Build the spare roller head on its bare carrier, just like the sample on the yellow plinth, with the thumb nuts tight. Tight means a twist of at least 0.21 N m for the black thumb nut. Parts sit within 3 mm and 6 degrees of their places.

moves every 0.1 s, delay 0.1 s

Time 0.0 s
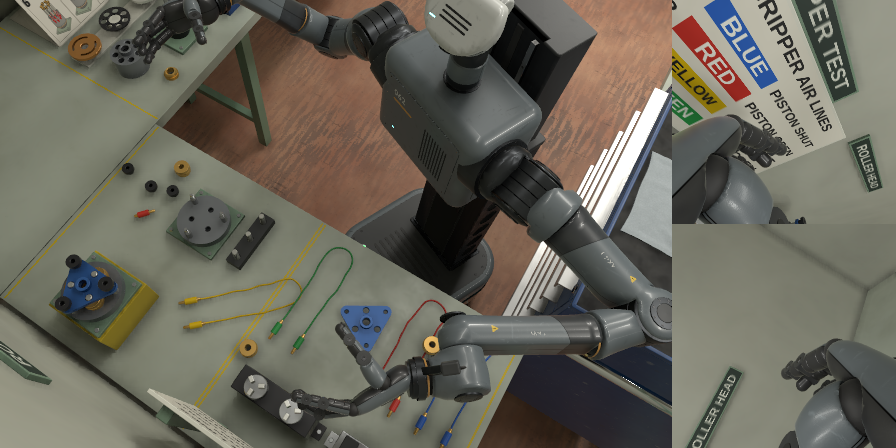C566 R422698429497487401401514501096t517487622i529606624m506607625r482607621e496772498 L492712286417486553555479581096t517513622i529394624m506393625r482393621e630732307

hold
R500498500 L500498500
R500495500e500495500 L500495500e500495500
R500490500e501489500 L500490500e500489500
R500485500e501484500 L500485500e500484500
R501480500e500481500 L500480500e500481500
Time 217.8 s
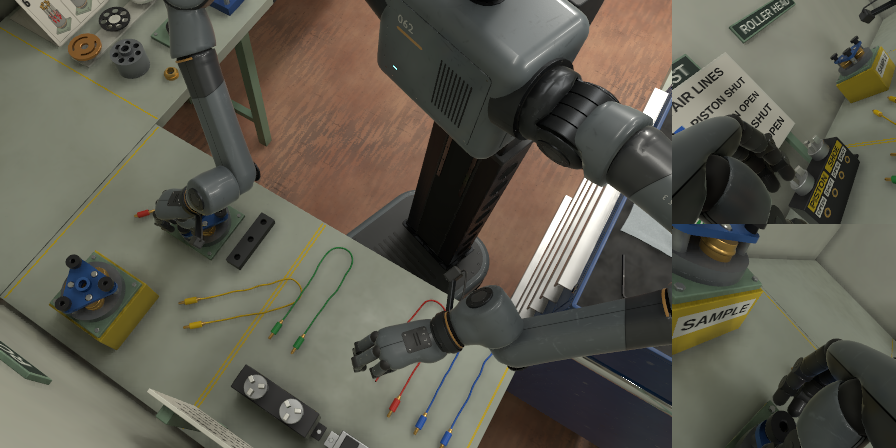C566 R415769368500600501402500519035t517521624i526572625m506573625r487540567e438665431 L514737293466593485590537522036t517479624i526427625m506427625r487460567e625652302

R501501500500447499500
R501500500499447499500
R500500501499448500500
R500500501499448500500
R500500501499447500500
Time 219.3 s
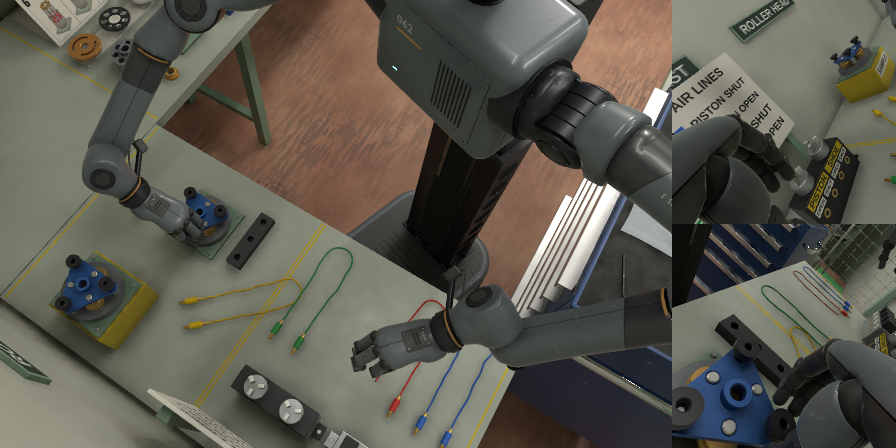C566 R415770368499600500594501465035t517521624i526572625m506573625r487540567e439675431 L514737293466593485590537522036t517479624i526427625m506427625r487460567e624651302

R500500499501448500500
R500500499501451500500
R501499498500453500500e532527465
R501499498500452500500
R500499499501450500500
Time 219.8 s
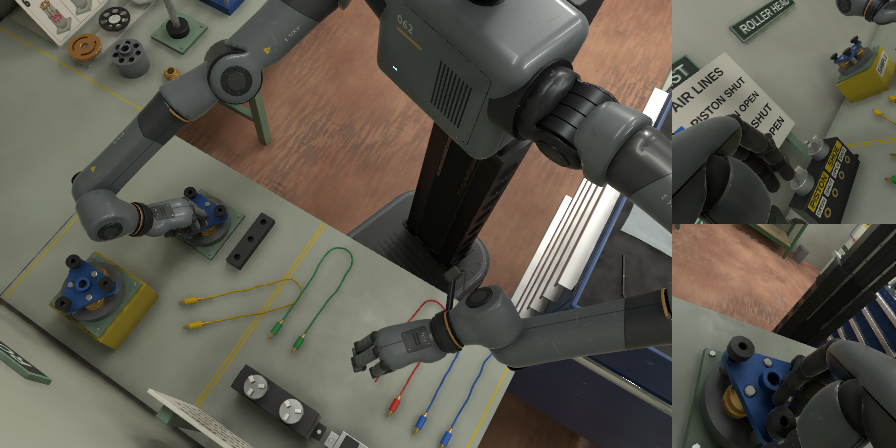C566 R415770368500600500578500563035t517521624i526572625m506573625r487540567e454690404 L514737293466593485590537522036t517479624i526427625m506427625r487460567e624651302

R499499499500453501500t500506500i499494500m500493500e488465495
R499499499500461501500t500512500i499489500m500488500 L500500500
R500498498500474500500t501505499i500498500m500497499
R500499499500488500500t501510497i500496498m500495497r500500497
Rt501516495i499492497m500493496
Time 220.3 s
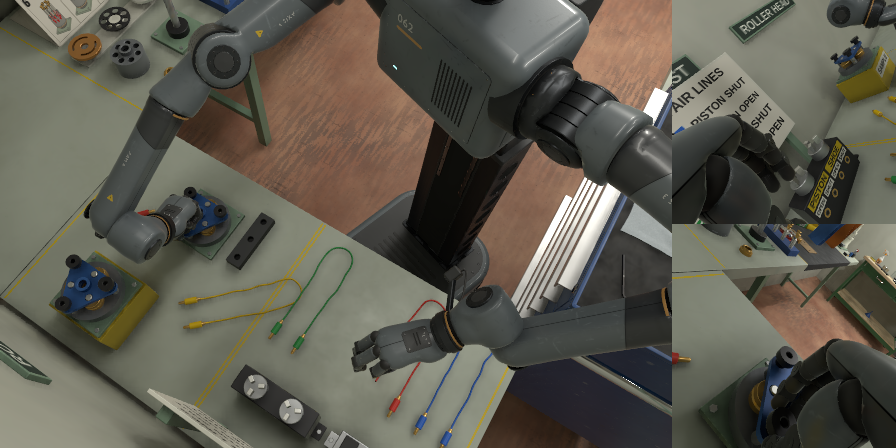C566 R414769368500600501529499596023t517527624i525567625m506567625r487540566e450677403 L514737293466593485590537522036t517479624i526427625m506427625r487460567e625652302

Rt501517495m500491497r500500497
Ri499491498m500491497r500500497
Rt502516495r500500497
R501500500500508500500r500500497
R501500500500520500500r500500497
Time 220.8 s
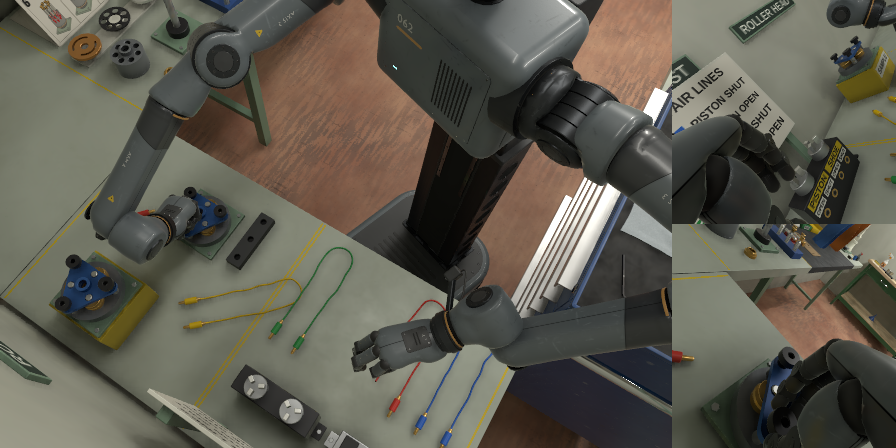C566 R414770368500600501532500595020t516530623i525566624m506566624r487541561e451678403 L514737293466593485590537522036t517479624i526427625m506427625r487460567e625651302

R501500500500533500500
R501501500500543500500r500501498e514536500
R502501500500541500500
R502500500500529500500e503515508
R502500500500519500500r500501499
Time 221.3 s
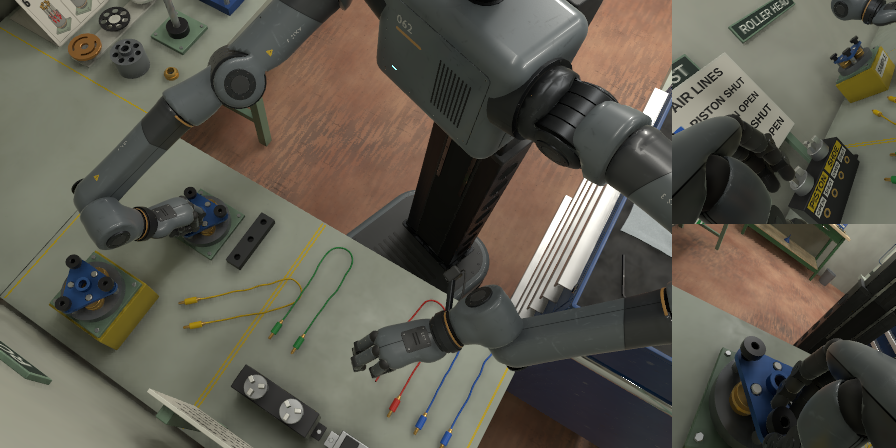C566 R415770368499600501581500559019t517530623i525566624m506565624r487541558e455691404 L514737293466593485590537522036t517479624i526427625m506427625r487460567e624651302

R502501499500516500500e494498507
R502501499499516500500
R502500499499515500500
R502500499500515500500
R502501499500526500500
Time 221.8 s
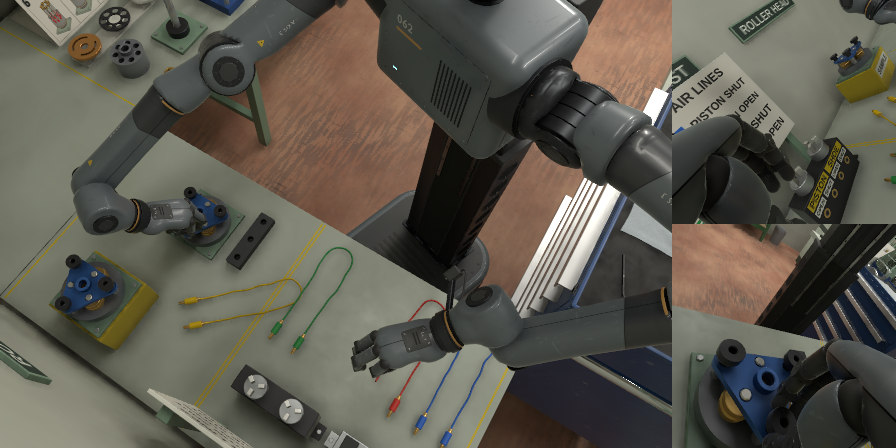C566 R415770368499600501595501531019t517529623i525565624m506565624r487542557e451688409 L514737293466593485590537522036t517479624i526427625m506427625r487460567e624651302

R502501499499541500500
R502500498499550500500
R502500498499552499500
R502500498498552499500
R502500498499552500500
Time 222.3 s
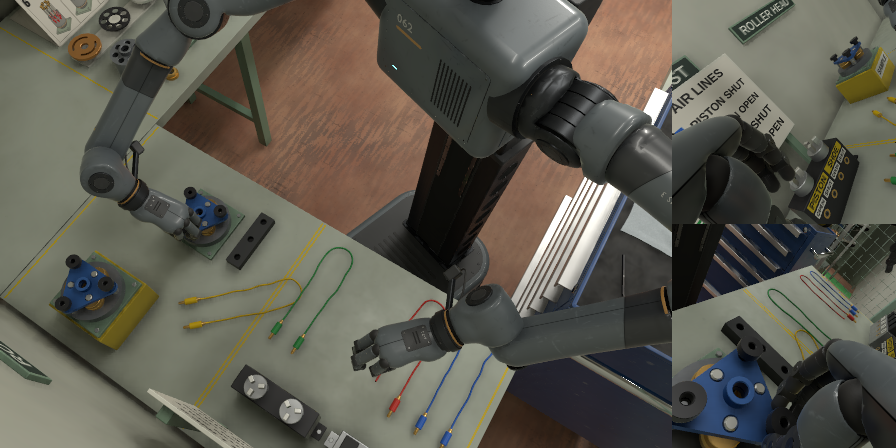C566 R415770368500600501587501451019t517529623i525565624m506564624r487542557e440678429 L514737293466593485590537522036t517479624i526427625m506427625r487460567e624651302

R502500498499552500500
R501500498499552500500t500518494m500494498r500501499
R501499498499552500500
R500499498499552500500
R500499497499552500500
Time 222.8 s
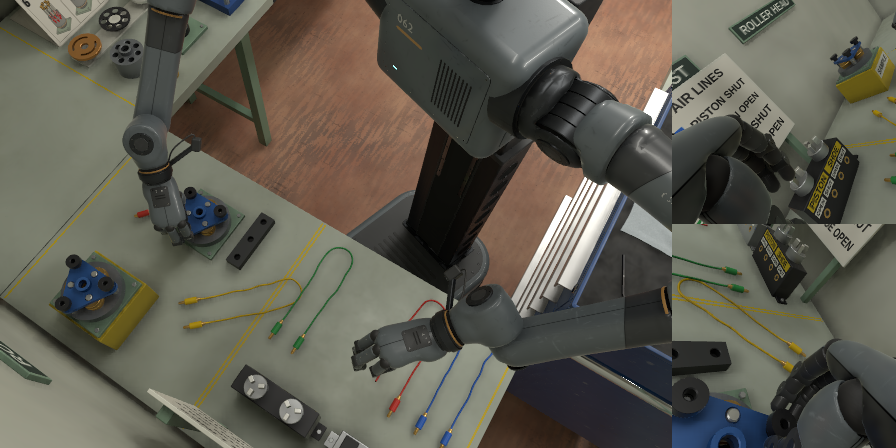C566 R416770368500600501507501400020t515528623i525564624m506564624r486543556e438668453 L514737293466593485590537522036t517479624i526427625m506427625r487460567e624651302

R500499496500552500500e498473486
R499499496500552501500e498481481
R499499498501552501500t504520495i500495499e498498487
R499499499501552501500
R498499499501551501500
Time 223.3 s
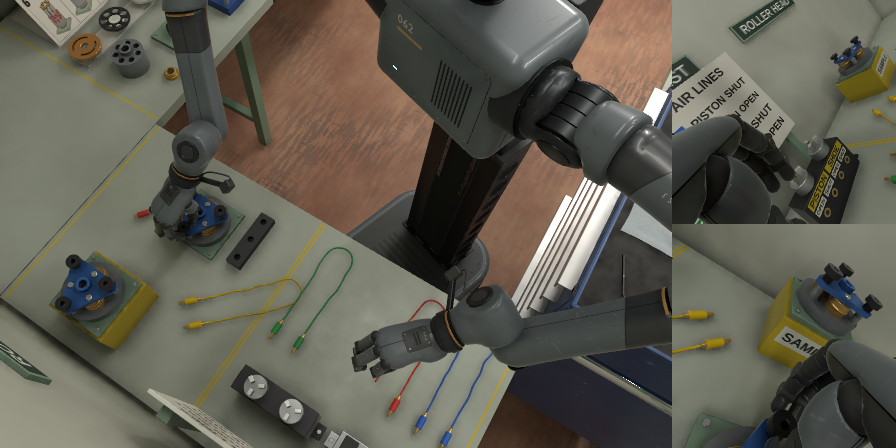C566 R416770368501600500420501440020t515528623i525564624m506565624r486543556e437660450 L514737293466593485590537522036t517479624i526427625m506427625r487460567e624651302

R498499500501551501500e499511467 L499500500
R498499500501552500500
R497499500501552500500t503518494i499492497e503514464
R497499500502552501500t503516495i500493497
R497498500502546501500t501507498i500497499m500497499
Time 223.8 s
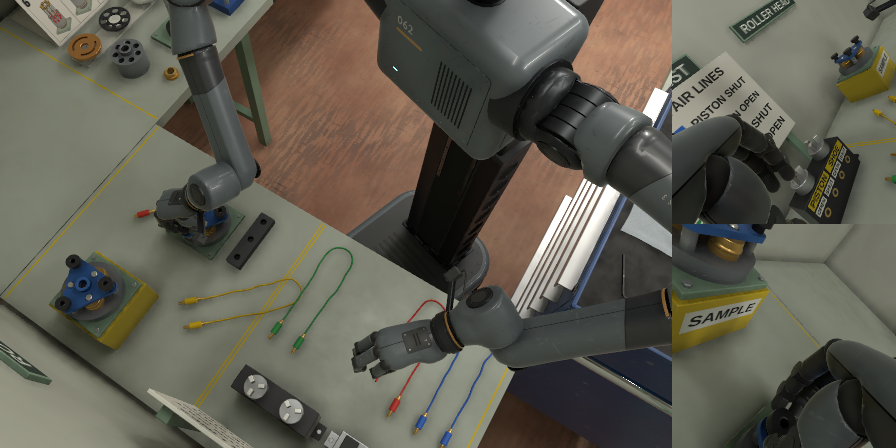C566 R415770368500600500409500542020t516529623i525565624m506565624r486543556e438669431 L514737293466593485590537522036t517479624i526427625m506427625r487460567e624651302

R497498501501537500500t499500500i500500501m500501500
R498498501500523500500t500499500i500501501e504506486
R499499501500509500500i500502500m500502500
Rt501500500i500503500m500503500
Rt500498500i500504500m500504500
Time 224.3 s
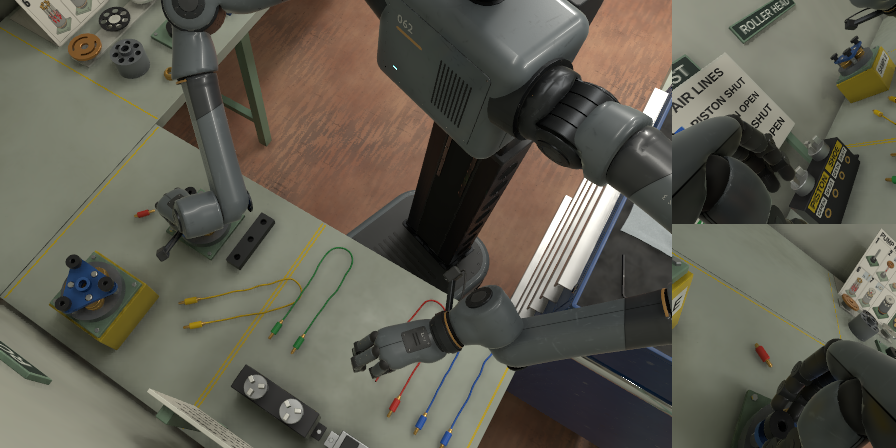C566 R415769368500600500431500573025t516525624i525566625m506567625r486543556e440672425 L514737293466593485590537522036t517479624i526427625m506427625r487460567e625651302

R499500499t501495500i501506500m500505500r500498504
R500500498t501495499r500499505 L500500500
Rt501497500i500502500r500499505
R501500499500496500500t501500500r500499505
R501500499500484500500t500501500r500499505
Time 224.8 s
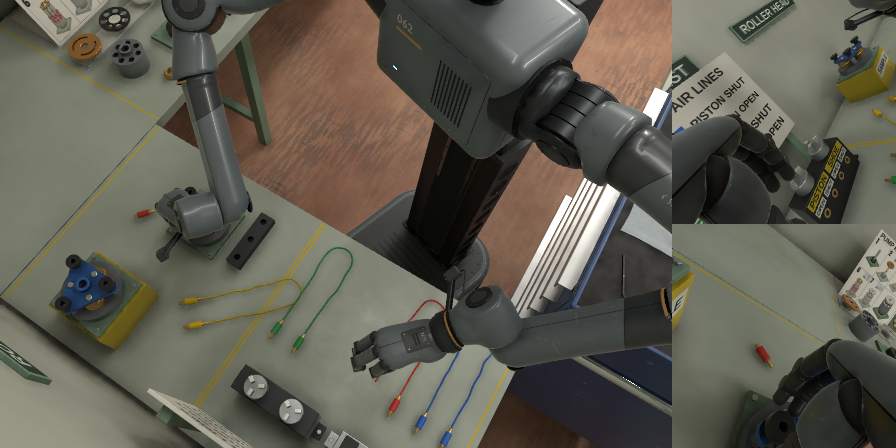C566 R415769368500600500429500571036t517520624i526572625m506572625r487541562e440672425 L514737293466593485590537522036t517479624i526427625m506427625r487460567e624651302

R500500500500471501500r500499504
R500500501500459501500e494485523
R501500501500451500500
R501500501500448500500e495482532
R502501501499448500500
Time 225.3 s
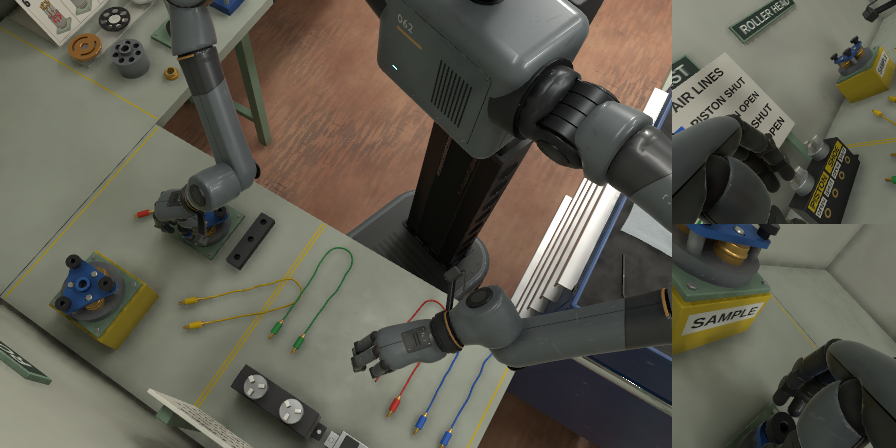C566 R415770368499600501400499502035t517521623i526572625m506573625r487540566e437665438 L514737293466593485590537522036t517479624i526427625m506427625r487460567e624651302

R502501500499447499500e499487533
R501501501500447499500
R500500501500447500500
R500500501499447500500
R500500501499448499500
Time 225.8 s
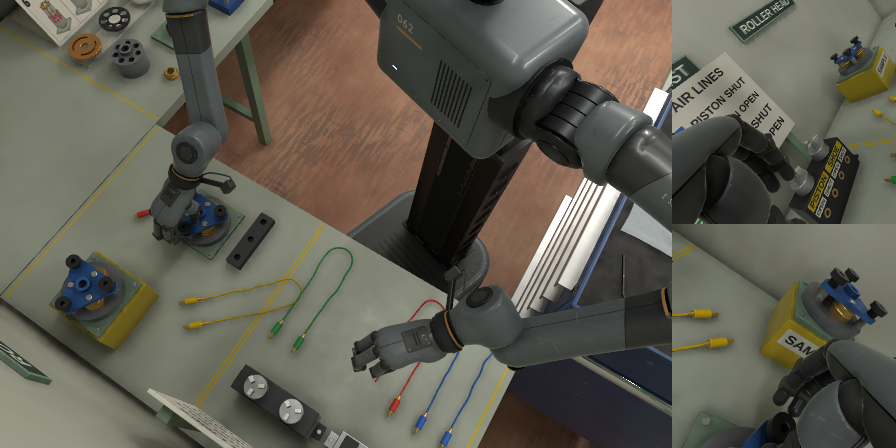C566 R416770367499600501444500417035t517521623i526572625m506573625r487540566e438661452 L514737293466593485590537522036t517479624i526427625m506427625r487460567e624651302

R499500501500448499500
R499501501500447499500
R500501501500447499500
R500500500500448499500
R499500500500448499500
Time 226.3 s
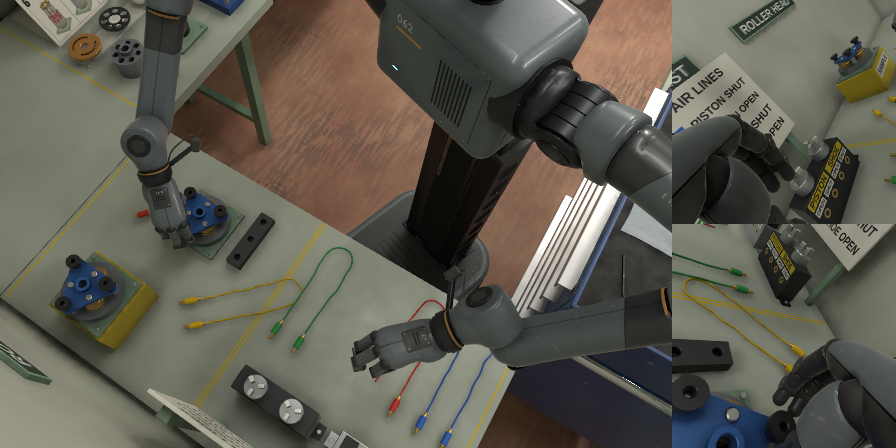C566 R416770368499600501530501405035t517521623i526572625m506573625r487540566e437665450 L514737293466593485590537522036t517479624i526427625m506427625r487460567e624651302

R499500499500448499500
R500500499500448500500
R500500499500447500500
R499500499501447500500
R500500499501448500500
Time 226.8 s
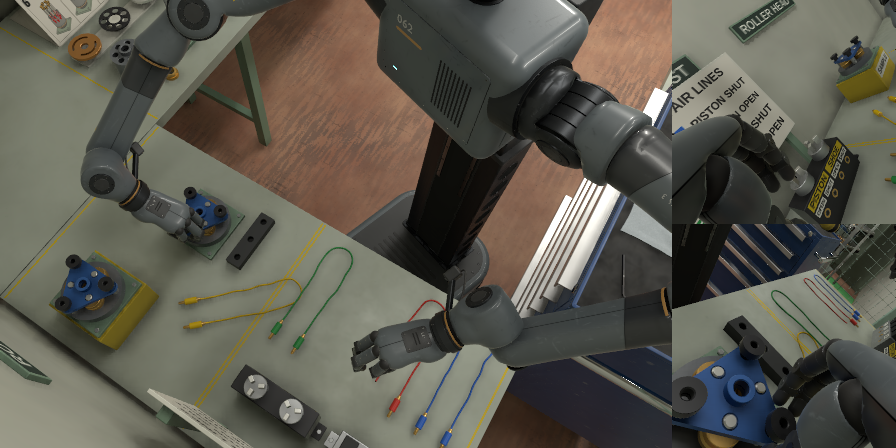C566 R415771368499600500598501482035t517521623i526572625m506573625r487540566e442680422 L514737293466593485590537522036t517479624i526427625m506427625r487460567e624651302

R500500499501451500500
R501500500501462500500
R502499499501472500500
R501499500501476500500e511504487
R500499499500475500500e506500490
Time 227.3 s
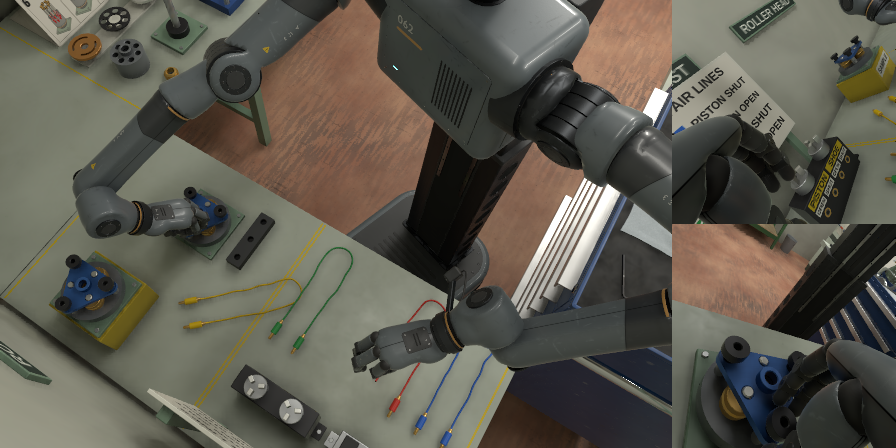C566 R415771368500600500590500544035t517521623i526572625m506573625r487540566e453691407 L514737293466593485590537522036t517479624i526427625m506427625r487460567e624651302

R498500500500470500500
R499501500501462500500e496474489
R500499499501460501500t500505500i499494500m500495500e491466493
R500498498500464501500t500510500i499489500m500489500
R499498499499473501500t500503500i500498500m500498500e492481502
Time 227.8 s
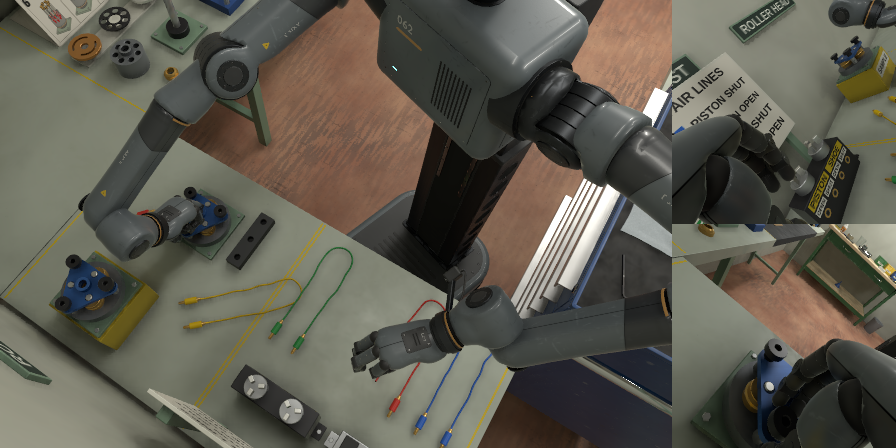C566 R415771368500600501545499589029t517523623i525569625m506570625r487540566e452682402 L514737293466593485590537522036t517479624i526427625m506427625r487460567e624651302

R500499500500487500500t501512497i500494498m500496498r500500498
R499500499500497500500t503525491i499488495m500490495r500500497
Rt504530488i499484495m500486494r500500497
Rt502521492i499489496m500491496r500500497
Rt503521492i499488496m500490496r500500497
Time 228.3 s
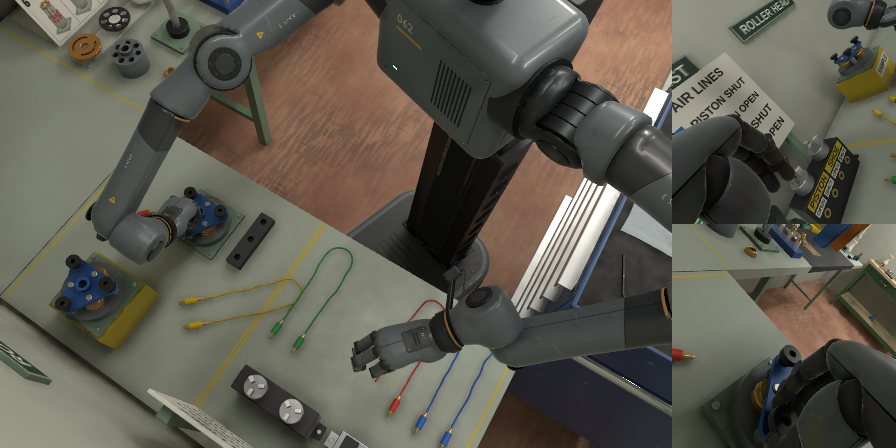C566 R414771367500600501528499596019t517531622i525566624m506566624r487540563e451678403 L514737293466593485590537522036t517479624i526427625m506427625r487460567e625651302

R500499500500506500500t502519493m500491496r500500497
R500500500500519500500r500500497
R501500500500525500500
R501500500500520500500t504521493m500489496r500501498
R501500500500513500500m500490496r500501498 L501500500
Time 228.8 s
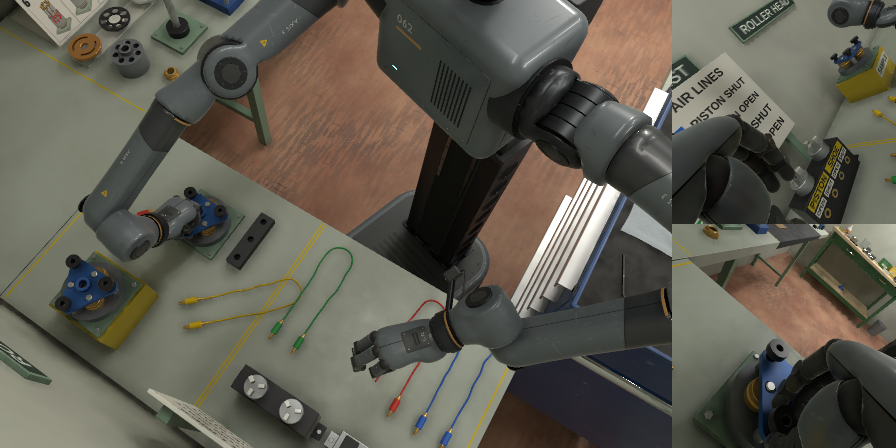C566 R414771368500600501555499584019t516531622i525566624m506566623r487541559e453685403 L514737293466593485590537522036t517479624i526427625m506427625r487460567e624651302

R502500500500511500500t504519493i499489497
R501500500500511500500r500501499
R501500500500511500500t504523491i499487496m500489496
R502500500500511500500t504527489i499485495m500488495r500501499e500505504
R502500500500511500500
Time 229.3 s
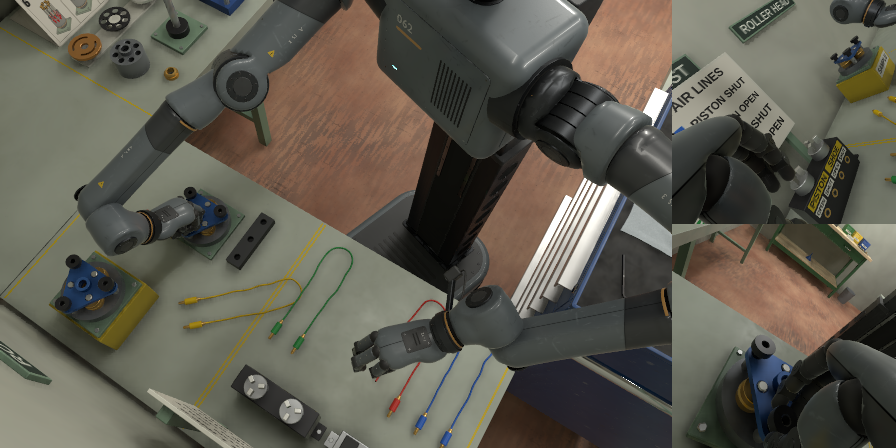C566 R414771368500600501570500572019t517530622i525566624m506565623r487542557e456691402 L514737293466593485590537522036t517479624i526427625m506427625r487460567e624651302

R502500500500511500500e495499506
R502500500499511500500t504530487i499483495m500487495
R503500500499520500500e490493509
R502501500500532499500e491497513
R502502501500539499500i499484494e483489520
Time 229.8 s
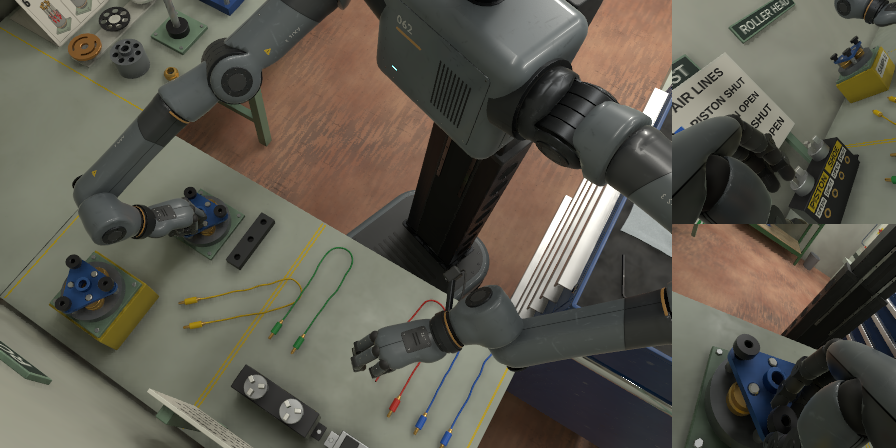C566 R415771368499600501591500541018t516530622i525565624m506564623r486543556e452690407 L514737293466593485590537522036t517479624i526427625m506427625r487460567e624651302

R502502500500546500500e473477534
R503501499499551500500
R502500498499553500500
R502500498499554499500
R502500497499554500500
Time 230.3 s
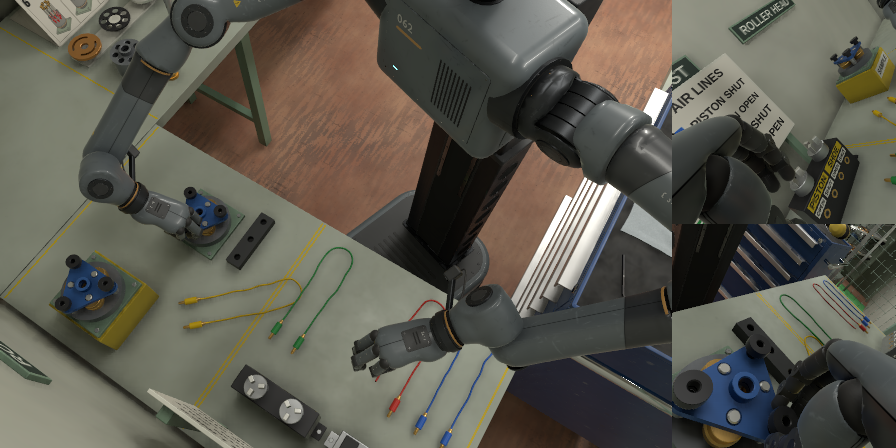C566 R415771369499600501591501460018t516530622i525565624m506564623r486543556e441679425 L514737293466593485590537522036t517479624i526427625m506427625r487460567e624651302

R502500497499553500500
R502499497499545500500t506531486i499485495
R501499497499535500500
R501499497499520500500
hold
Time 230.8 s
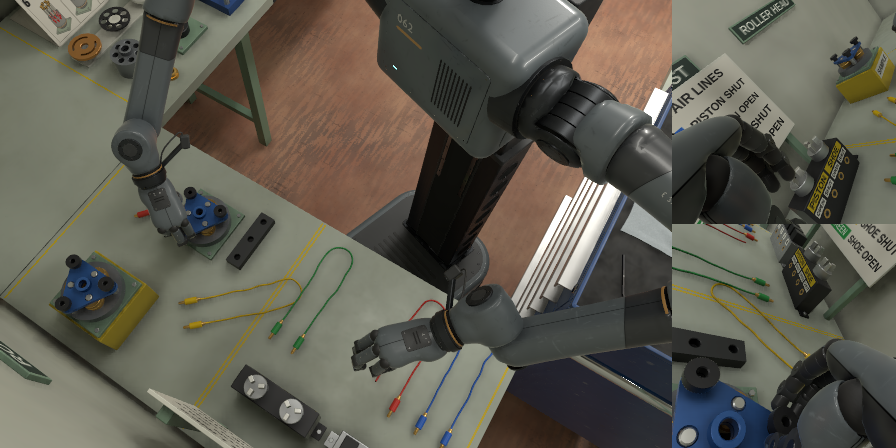C566 R415771369500600501533501406018t516530622i525565624m506564623r486543556e437669449 L514737293466593485590537522036t517479624i526427625m506427625r487460567e624651302

hold
R500499497499511500500
R500499498499524500500
R500499498500535500500
R500499498500543500500
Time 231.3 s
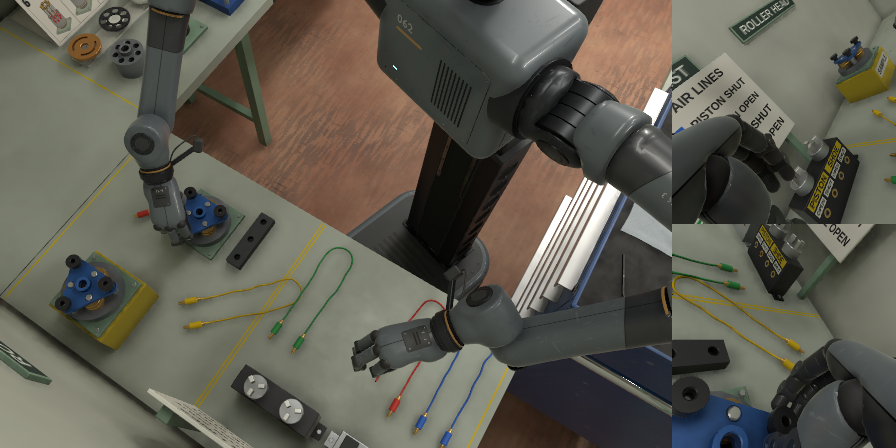C566 R415771369500600501499501400018t516530622i525565624m506564623r486543556e438666454 L514737293466593485590537522036t517479624i526427625m506427625r487460567e624651302

R501499498500546501500
R500499498500545501500
R500499499500539501500
R500499499500530501500e499501493 L499500500
R499499500500517500500
